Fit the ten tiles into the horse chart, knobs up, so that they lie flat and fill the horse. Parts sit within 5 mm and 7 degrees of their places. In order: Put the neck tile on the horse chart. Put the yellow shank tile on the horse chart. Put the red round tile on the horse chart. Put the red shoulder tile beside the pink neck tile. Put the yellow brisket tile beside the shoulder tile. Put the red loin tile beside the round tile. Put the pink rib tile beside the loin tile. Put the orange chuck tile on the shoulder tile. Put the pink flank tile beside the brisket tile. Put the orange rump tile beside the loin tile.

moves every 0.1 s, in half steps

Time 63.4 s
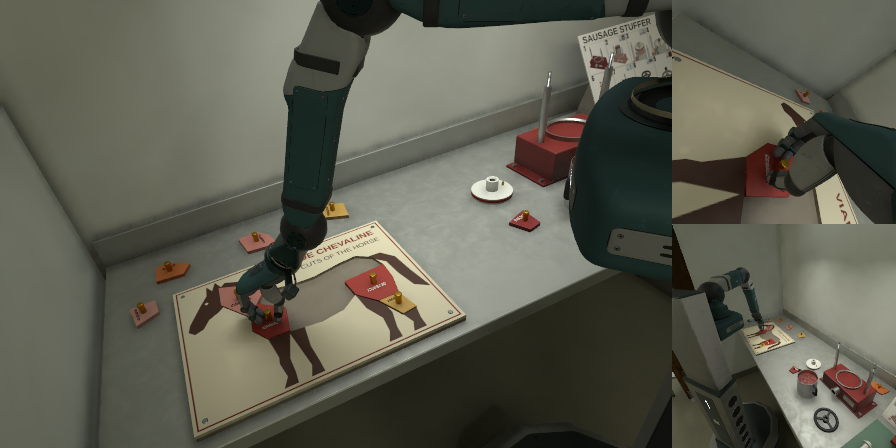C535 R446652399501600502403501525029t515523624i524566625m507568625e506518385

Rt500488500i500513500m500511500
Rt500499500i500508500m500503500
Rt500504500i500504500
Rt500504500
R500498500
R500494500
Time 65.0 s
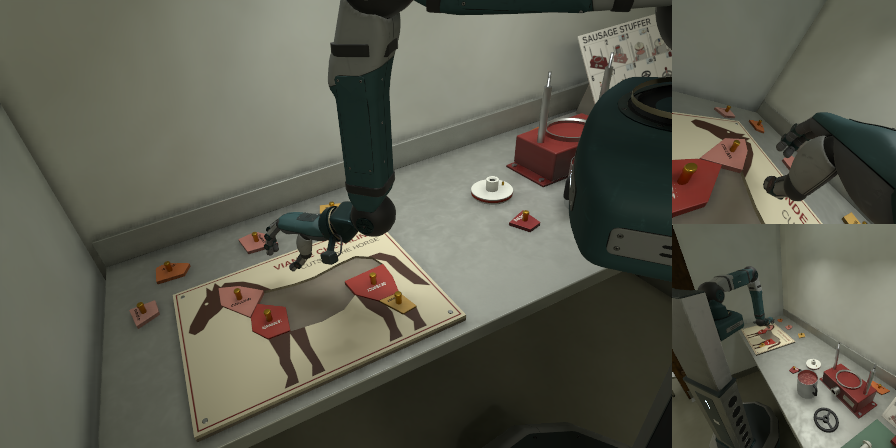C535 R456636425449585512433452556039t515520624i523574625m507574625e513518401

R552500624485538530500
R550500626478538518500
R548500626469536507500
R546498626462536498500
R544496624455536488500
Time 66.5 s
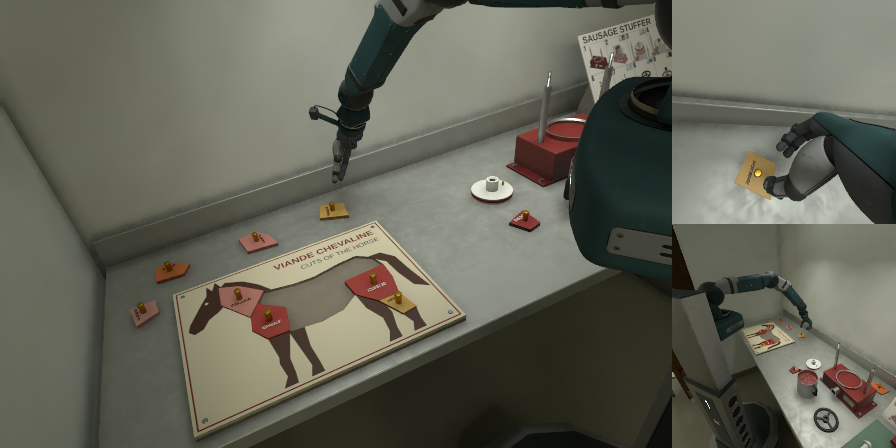C535 R483636499466588468511538592039t515520624i523574625m507574625e539523432

R505502508496502496500
R502500504
hold
hold
hold
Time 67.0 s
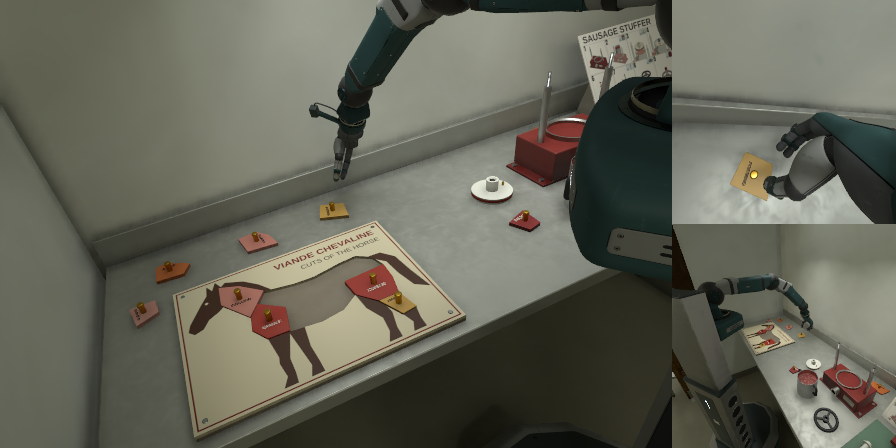C535 R483636500467588466512540591039t515520624i523574625m507574625e540525432

R493520493500498500500t500504500i500496500m500496500
R487540485
R480556478500496500500t500504500i500496500m500496500
R478560478500494500500t500503500i500496500m500496500
R480556478t500503500i500496500m500496500
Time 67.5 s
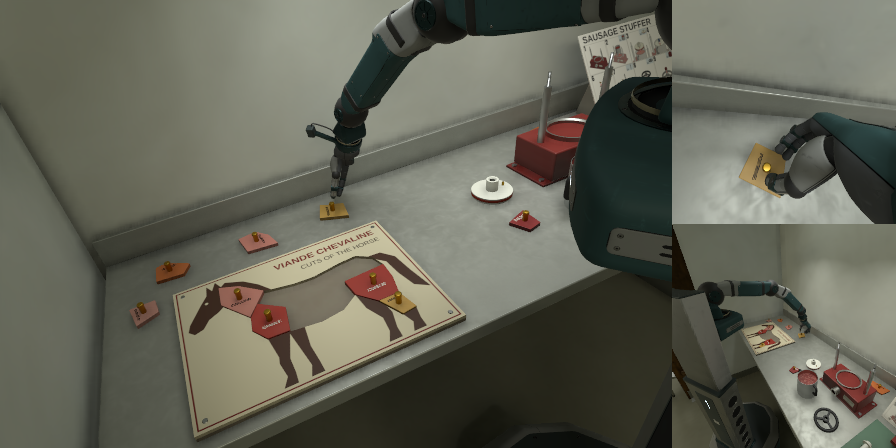C535 R479648495469588465509540591029t515524624i523568625m507568625e538535430

R484546481500496500500t500503500i500496500m500496500
R489530487t500503500i500496500m500496500
R493520493t500503500i500496500m500496500
Rt500503500i500496500m500496500
Rt500498500i500496500m500496501
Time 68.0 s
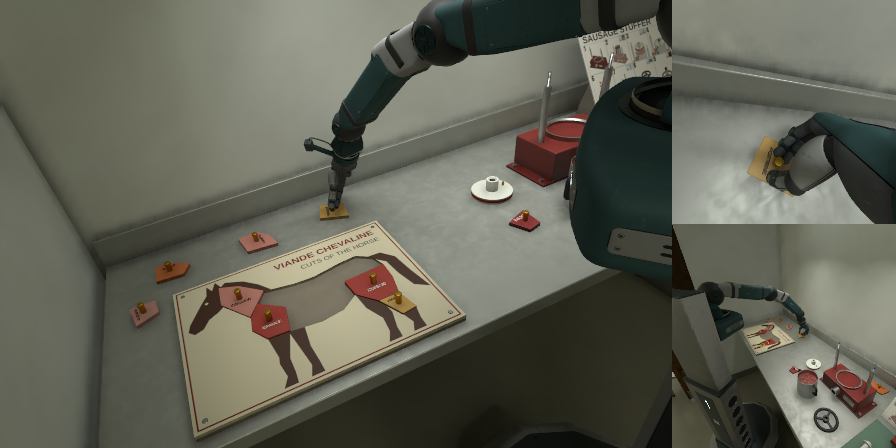C535 R477653493469588464508540591018t515528624i523562625m507561624e537543429

Ri500496500m500502501
Ri500496500
Ri500496500
R500502498i500495500
Rt500503500i500499500m500500501
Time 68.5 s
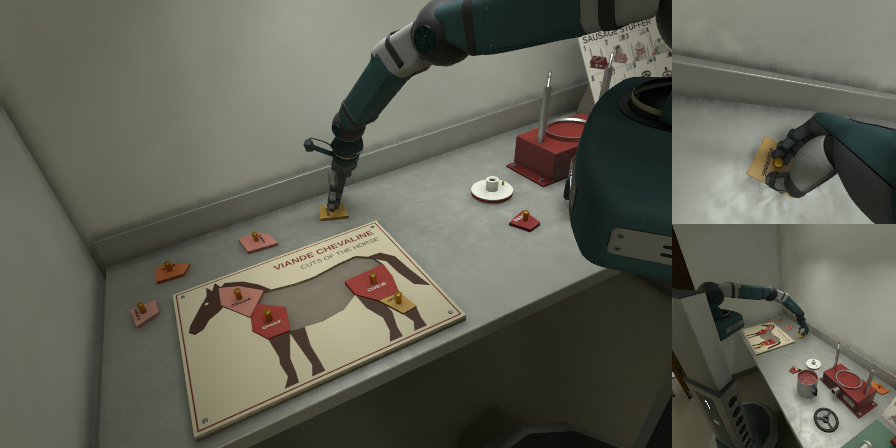C535 R477653493469588464508540591018t515526624i524557626m507560624e537543429

Rt501508499i499498499m500499500
Rt501508499m500499500
Rt500507499i499496499m500497500
Rt500503499i500498499m500499500
R498496500i500497499m500498500
R498488498t500504499
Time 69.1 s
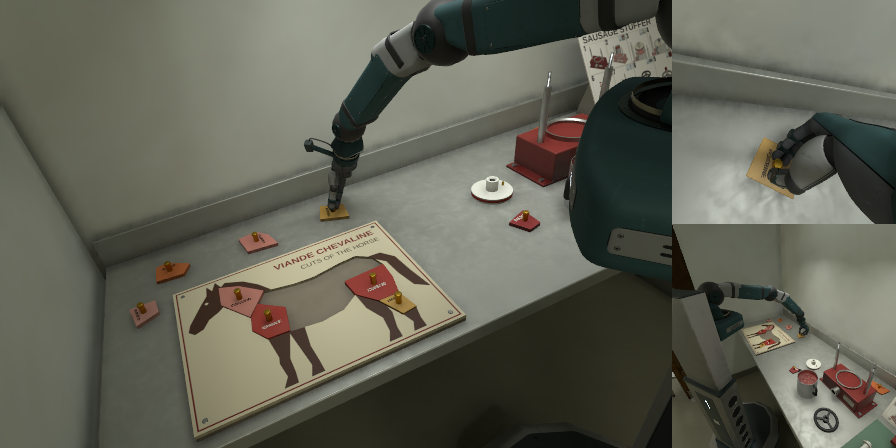C535 R477653493469588464508540591011t516531624i523556625m507558624e537543429

R498472498t500503500i500499500
R500454496502498500500i500498500
R497430486504492500500
R493414473504484498500i499497499m500499500
R489414445508470495500t501503499i499496499m500498500
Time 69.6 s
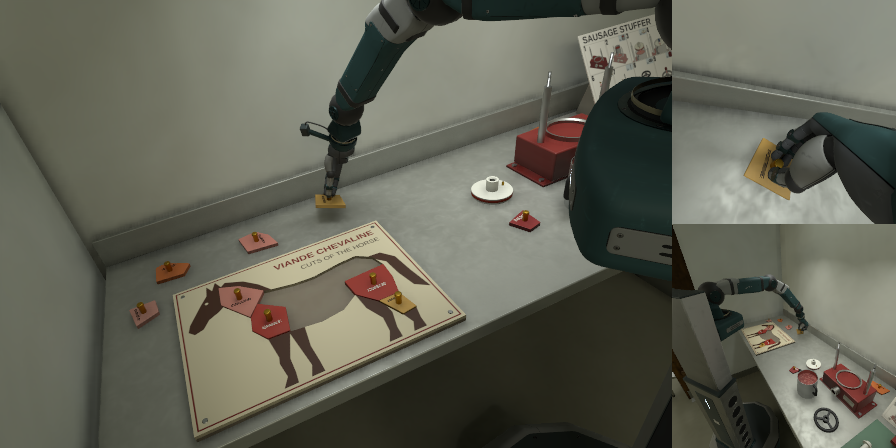C535 R477640490471589465503538593009t515532624i524556625m507557624e535525429

R482424419511456493500t501504499
R479442402513448493500t501505499
R476460392515442491500
R475476386515438491500t501505499
R475486386515438491500t501507498i499494498m499497499
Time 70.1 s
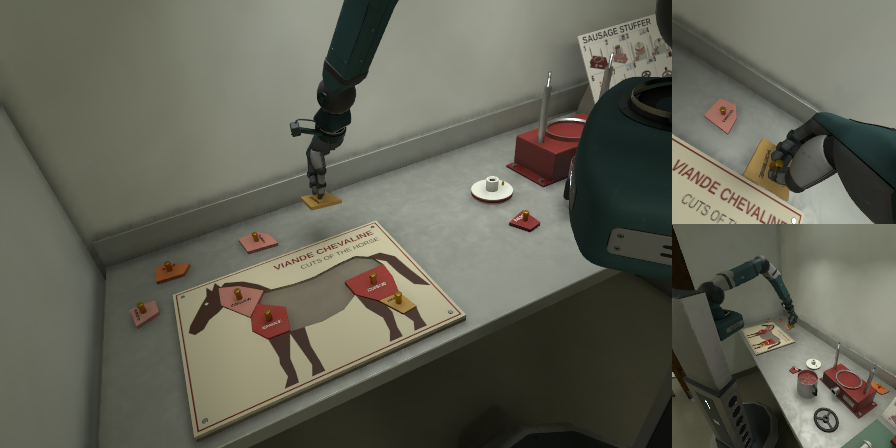C535 R473626466493595468462527589008t515533624i524555626m507556625e530501419

R475494384515438491500
R475500384515438491500m500497499
R475504384517438490500
R477506384517436490500
R477510386517436492500
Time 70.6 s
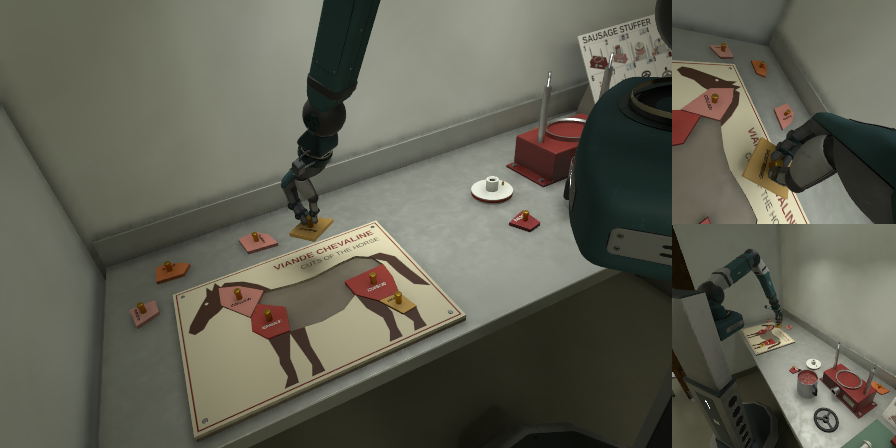C535 R468627438515598486421520559007t515533624i524555625m506555625e523494405

R479514385517438492500
R479518385517438492500
R479522387518438494500
R482528395518442494500
R487534407514450497500
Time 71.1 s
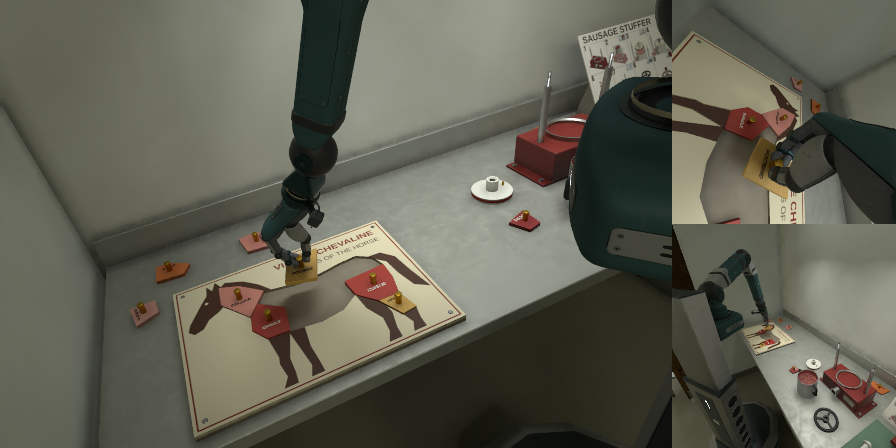C535 R464632411521597513403519511007t515533624i524555625m507555625e515494391

R489542429510462497500
R493546450508474499500
R495540472504486500500
R499528486502494500500
R500514496t502506499
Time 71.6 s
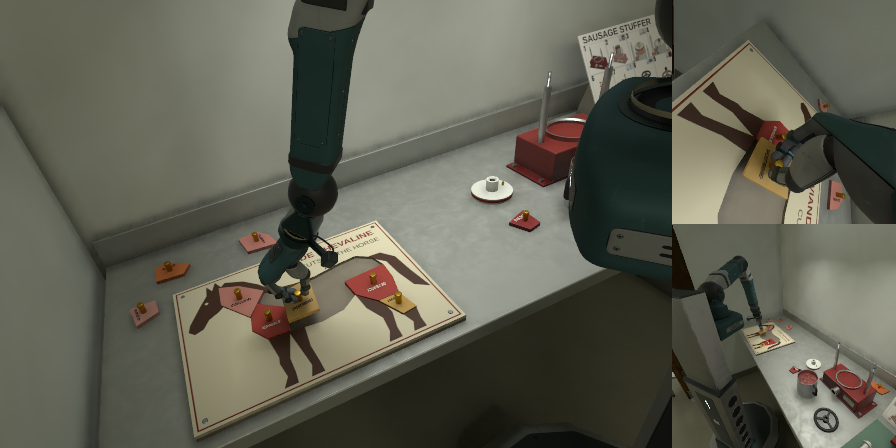C535 R462642400518595524403521491007t515533624i524555625m507555625e510502385

R500506498
hold
hold
hold
R499512508495508494500t502505498
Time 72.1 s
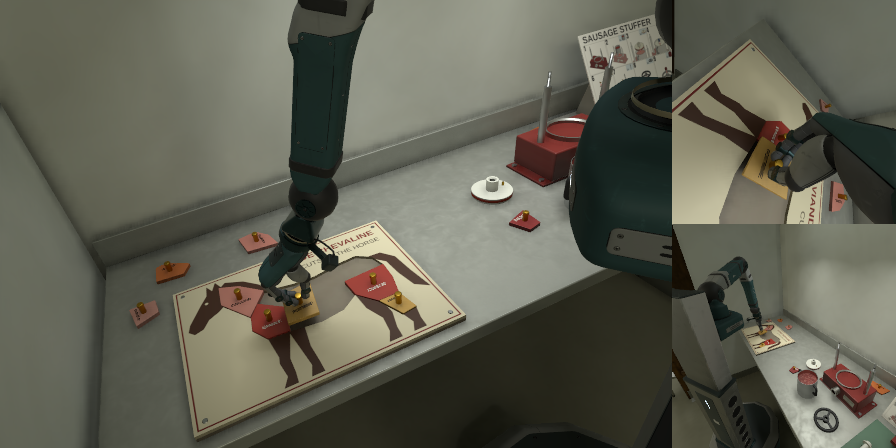C535 R462643400518595524403521491007t516533624i524554625m507555625e509503385

R500526516491514491500t502504499i499496499m500499500
R499528514493510493500
R501520506t501503499
R500512502i499496499
R500510502i499497499m500500499
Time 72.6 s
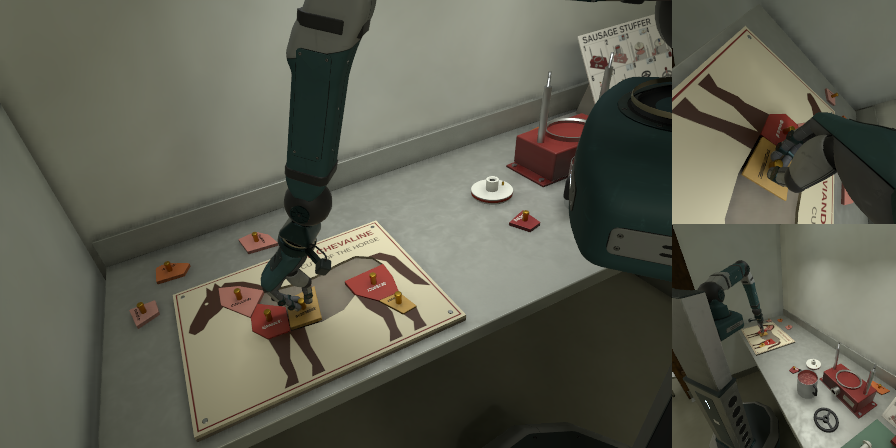C535 R462648402524595519403525497008t516532624i524554626m507555625e508508387

R500508504500502500500
R502506504t501503500
R502506504
R502506502
R500508504t500503499
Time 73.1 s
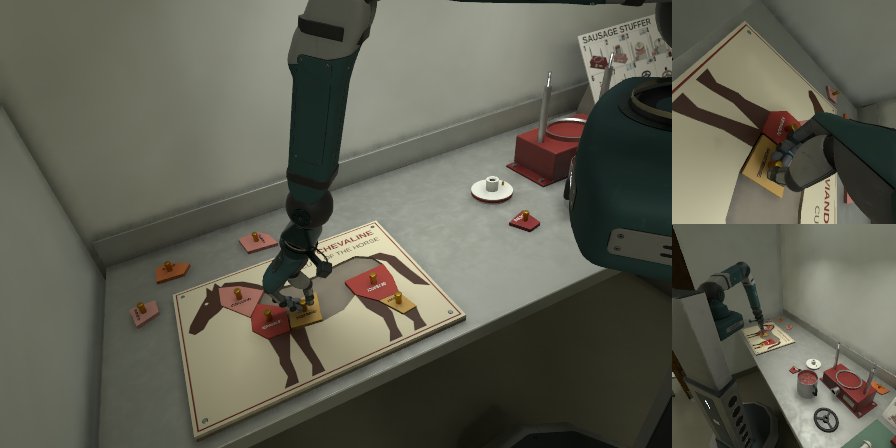C535 R463650403524595518403525497008t516532625i524554626m507556624e508510388

R500506504
R502506504
hold
Rm500500501
R500504500
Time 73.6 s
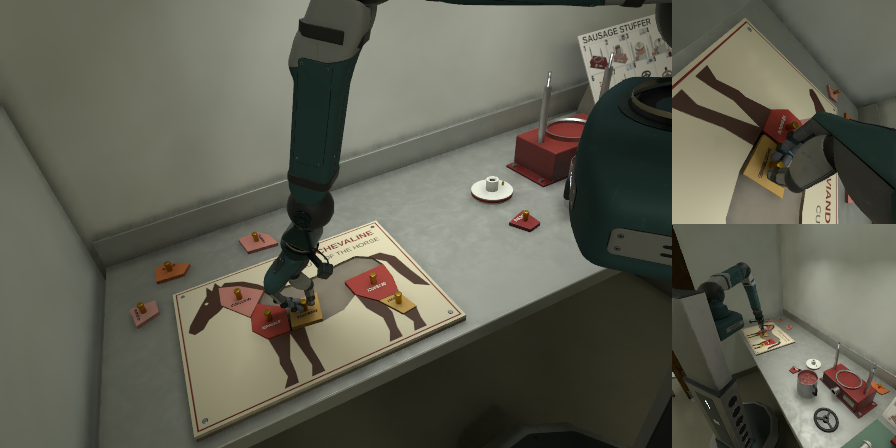C535 R463651403524595518403525497008t516532624i524554625m507556625e508511388

R498504496
R495502492
R495500492498502500500
R497500494
R500500496500500500500
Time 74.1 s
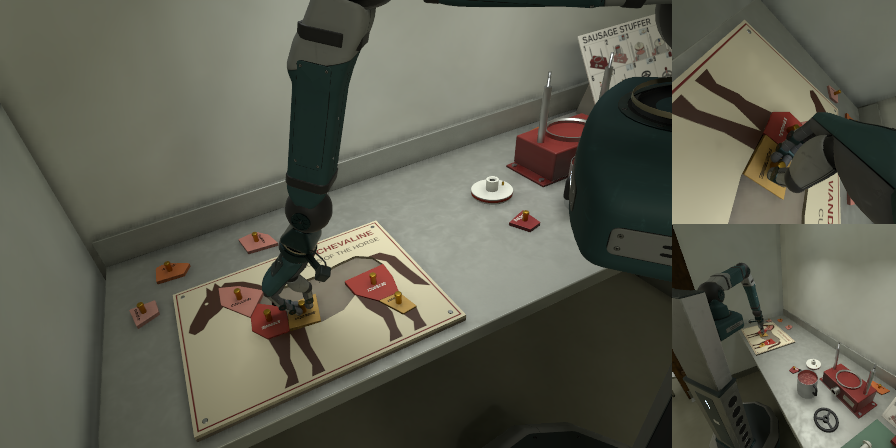C535 R462651402524595517403525498008t516532624i523553625m507556625e508511387

hold
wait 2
Rt500502500i500499500
R500496500t499500500i500499500
R500492500t500498500i500502500m500502500
R500486500t500496500i500505500m500505500
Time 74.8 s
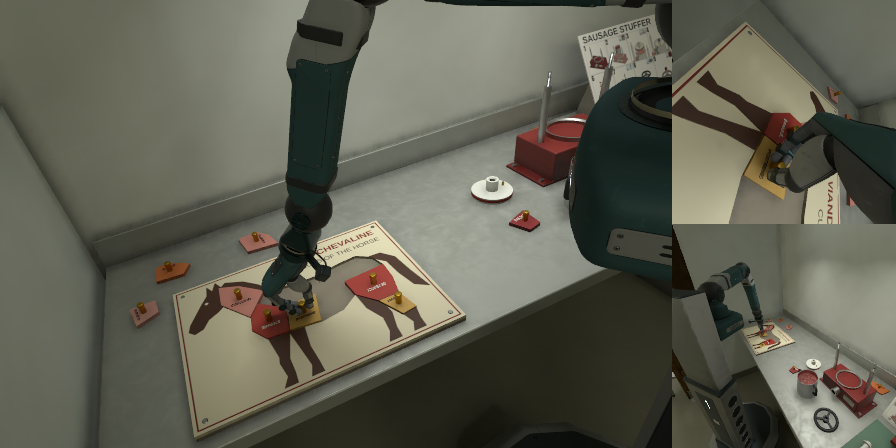C535 R462651402524595518403525498010t516531625i524553625m507557625e508511387

R500474502t500490500i500518501m500513500
R504462502500500502500t500488500i500520500m500516500
R519448508505502512500t500493500i500514500
R540440516510502523500
R571450529518504538500
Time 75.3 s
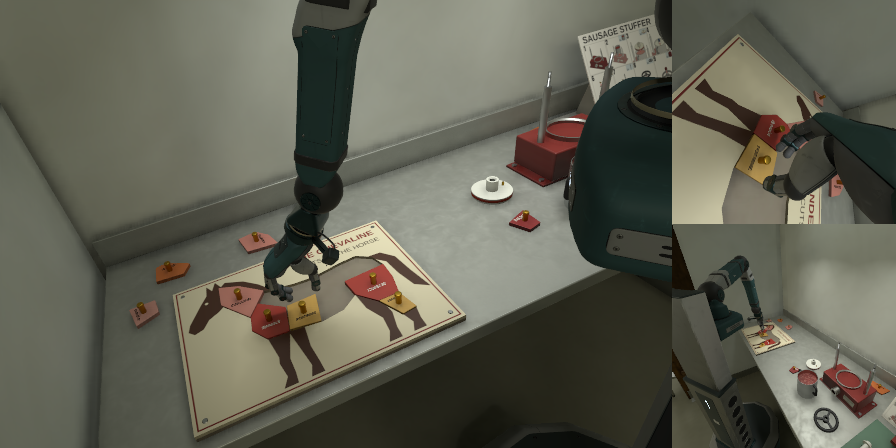C535 R465640403516596521401517499039t515520625i524574626m507574625e511500388

R596468539525508550500
R613484547529512551500
R619494551532514545500
R622498553534516537500
R624502555531520529500
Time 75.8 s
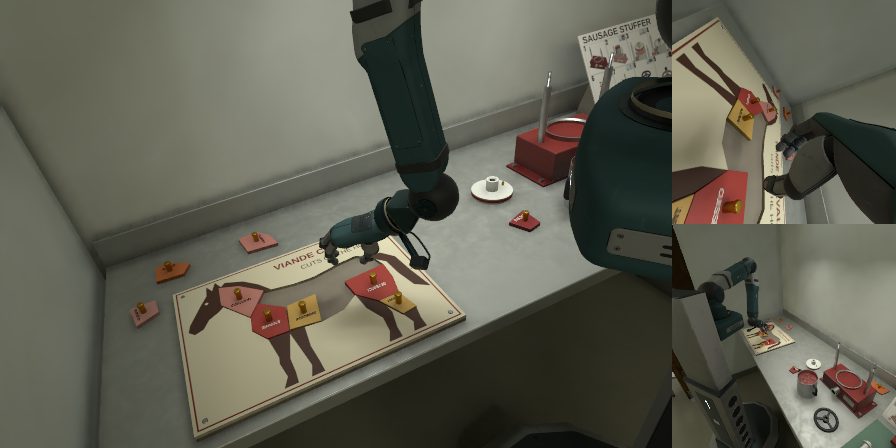C535 R491634415482588544403476508040t515520625i524574626m507575625e515507401

R624504557526524518500
R622504559523526508500
R620504559516528496500
R620504561509530489500
R619504563498532482500
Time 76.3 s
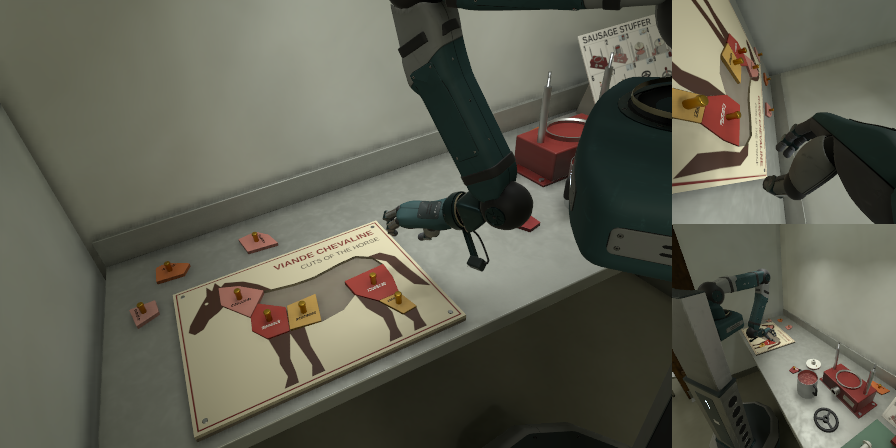C535 R522634430490578561408469525040t515520625i524574626m507575625e527520422

R617504563490532475500
R615502563481532470500
R615502563473532468500
R613502566465532469500
R611500566459530470500
